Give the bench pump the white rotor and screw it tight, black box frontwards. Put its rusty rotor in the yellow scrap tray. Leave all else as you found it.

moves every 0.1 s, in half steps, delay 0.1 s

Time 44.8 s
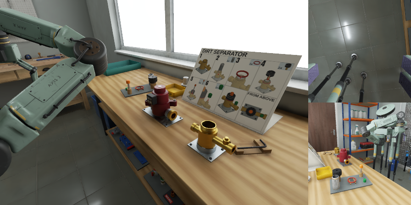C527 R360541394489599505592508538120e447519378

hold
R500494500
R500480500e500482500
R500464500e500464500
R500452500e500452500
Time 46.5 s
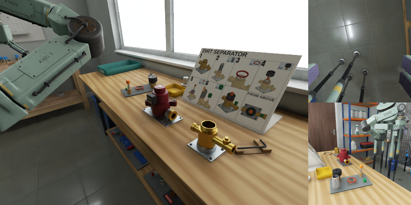C527 R359524392482598497589517543120e448507380

R496470460462458544500e532546494
R504462456461452550500e530558498
R512458459463448554500e519586513
R524454463467448556500e505602524
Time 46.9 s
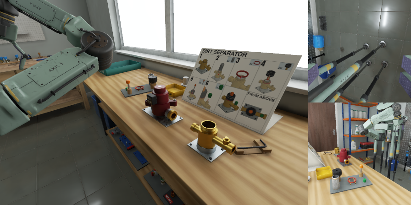C527 R360517384459583463560555558120e454519380

R534454466471448558500e492610528
R546456470475450559500
R553456475477452561500
R565458480478452565500
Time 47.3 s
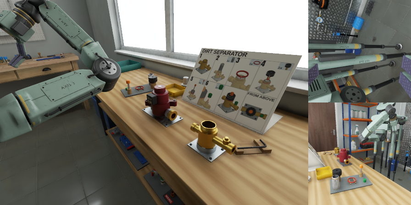C527 R369508378448553433509582557120e452541384

R575462482482452567500
R585468485486454567500
R591472487488456569500
R595478489492458570500
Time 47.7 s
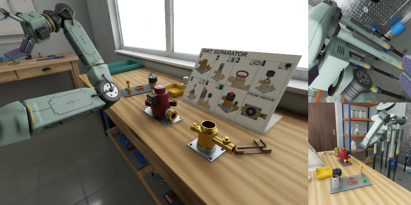C527 R386501375455521413453578542120e446560386

R601484492494460572500e450578503
R609492492496462574500e450572501
R611498492498464574500
R615506492500464574500
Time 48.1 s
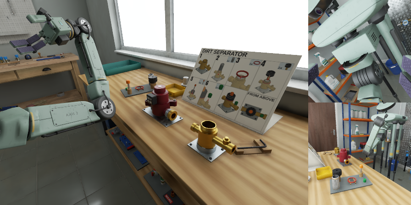C527 R407498374474498403413543522120e438575385

R617510490502464574500
R615516488504466574500
R615520486506466574500
R617526482510464575500e451520511
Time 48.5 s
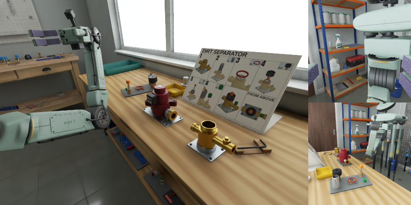C527 R431501372500493400400491500120e431582385

R615530482512462573500e424510526
R611534482514460571500e402496539
R607538484516458569500e396480542
R603544484520456567500e402462543
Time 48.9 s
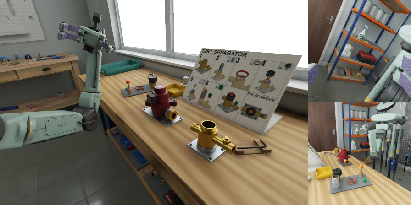C527 R455508369527508404421444473120e414582391

R597546485523454563500e428450538
R593548491527450560500e442440535
R586550495531448556500e444426535
R574550502535446550500e452420531
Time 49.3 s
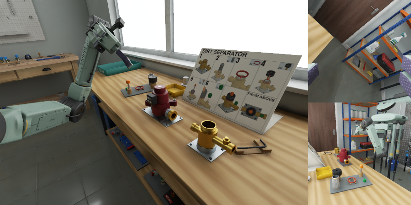C527 R474518367546540420465426443120e401570398

R568550510540442544500
R557548519544442538500
R549544527548442533500
R538542536555442527500
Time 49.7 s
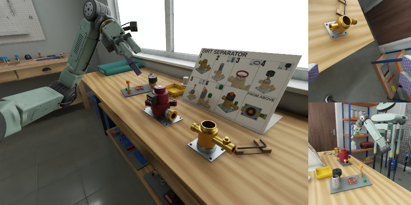C527 R487529371554573457514443419120e395553402

R530536542559442521500e471388508
R517530549561446515500e464376500
R507524552563452512500
R497516546556464509500
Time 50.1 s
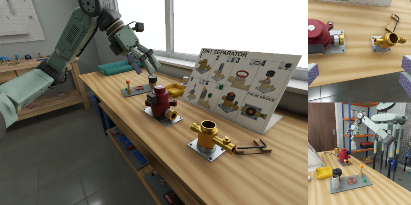C527 R491536381549586512552482416120e390531403

R494506534542476504500
R495502518524488503500
R498500506
R500500500502500500500
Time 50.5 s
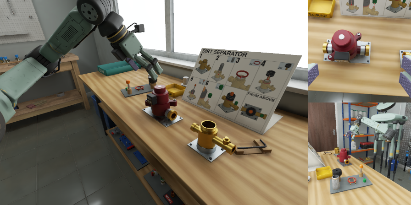C527 R490537386544583534561500421120e389523402

hold
B501500500
B509502500
B523505500
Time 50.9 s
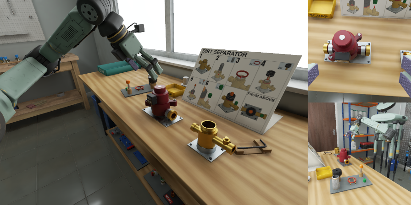C527 R490536386544583534561500421120e390523403

B539509500
B550512500
B555513500
B552512500
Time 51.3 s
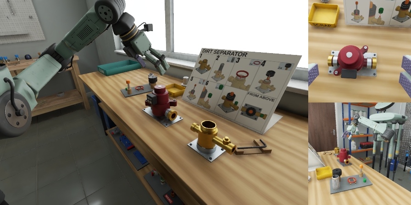C527 R500537403544583534561500421120e399523419

B543510500
B529507500
B513503500
hold
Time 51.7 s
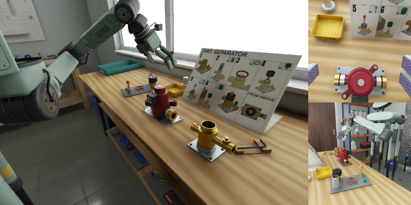C527 R506537416544583534561500421120e405523432

hold
hold
hold
hold
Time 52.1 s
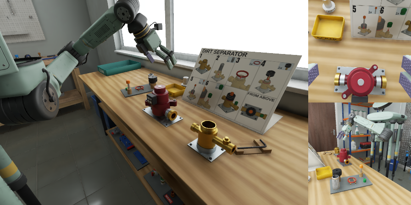C527 R506537415544583534561500421120e405523431

hold
R492506500513538521487
R482514501528576540474e482470491
R478516501533596548500e476466491
R476516499532596546464
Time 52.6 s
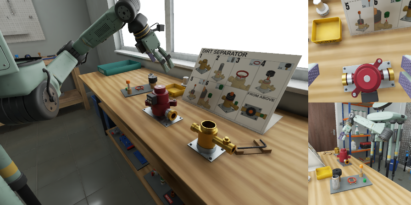C527 R504538415539587530529519406114e402518430

R478516499526598543500
R478516501524602543467e492478494
R478516501522604541500e496480494
R478516501520606539472e496484496
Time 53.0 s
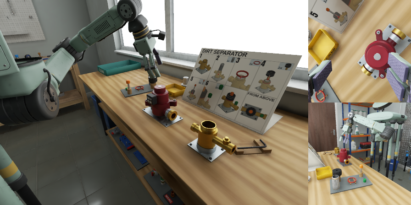C527 R499541415529593522455534417079e401516429

R478518499516606537500e500494498
R478516501514606533477e494482494
R478516501510610531500e496488496
R478514501506610528481e496482494
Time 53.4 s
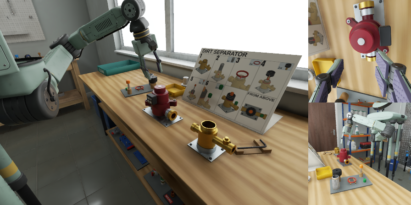C527 R494545415518597514405521477045e400514428

R478516501502610528500e502494498
R478518499501610526478e502492498
R478524499497610522500e500494498
R478534499495606520491e500500500
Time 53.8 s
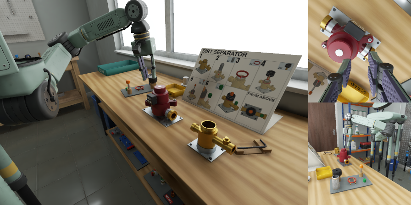C527 R490548415507600505414503551019e400512428

R484552501495576512500e500522506
R494570502496542506500
R498580500498516502500
R500576498
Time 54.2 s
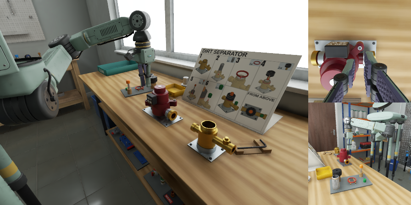C527 R487560415500600500446500584015e400518429

R500546500
R500518500
hold
hold
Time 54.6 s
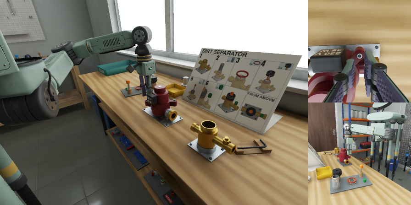C527 R487569415500600500447500585015e399521430

hold
R498508500
R498518500
R498524500
R500522500
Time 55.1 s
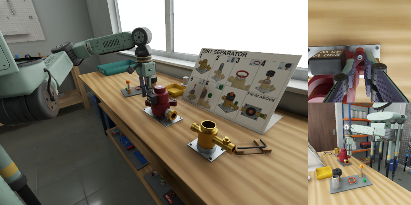C527 R487571414500600500447500584015e399523430

R500514500
hold
hold
R500502498500500500493
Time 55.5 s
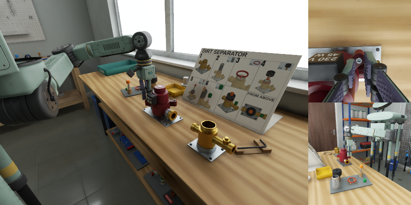C527 R487573415500600500446500584014e398524430

hold
hold
hold
hold
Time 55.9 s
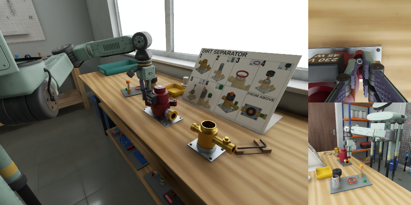C527 R487573414500600500446500584009e398524430

hold
R498500504500450500500
R496500506500400500500
R494500506500374502500
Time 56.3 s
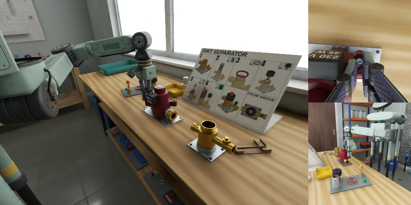C527 R486573415500600500422501563008e397522430

R494500504500374502500
R494500502500374500500
R494500500502374500500
R494500500502374502500
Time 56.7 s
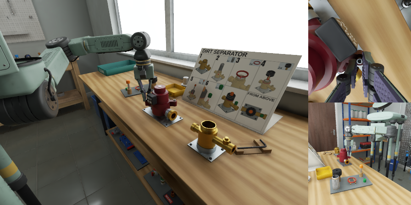C527 R485573415500600500402500479008e395514428

R494500498500374502500
R496500496500374500500e496484494
R496500496500380500506
R498500498500422500500e496494498
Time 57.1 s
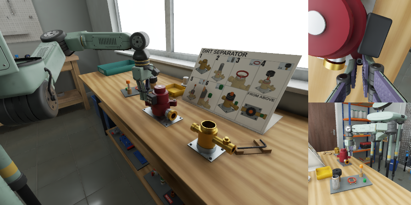C527 R484573414500600500453500412009e394509426

hold
R500500500500494500500
R500500500500508500500
R502500502500550500500
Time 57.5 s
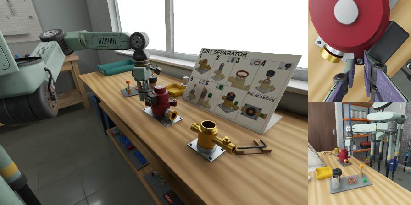C527 R484573414500600500465500406014e394509426

R504500504500596500500
R506500504500622500500
R506500502500624500500
R506502502500626500500
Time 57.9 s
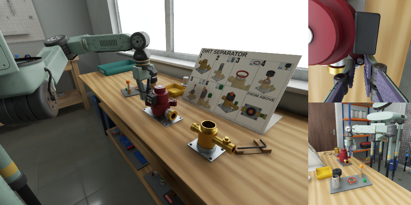C527 R485573415500600500410500457014e396516428

R506500502500624500500
R506500500500624500500
R506500496500626500500
R506500496500628500500
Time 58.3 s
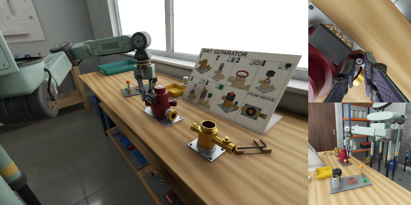C527 R486573415500600500410500543014e398524430

R506500496500618500493
R504500498500576500500
R502500498500530500500
hold
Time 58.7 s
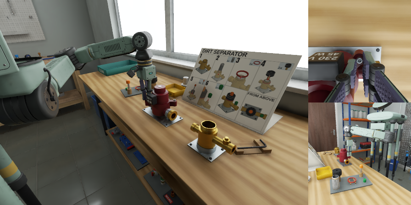C527 R487573414500600500446500584009e400527431

hold
hold
R498500500500492500500
R496500502500450500500
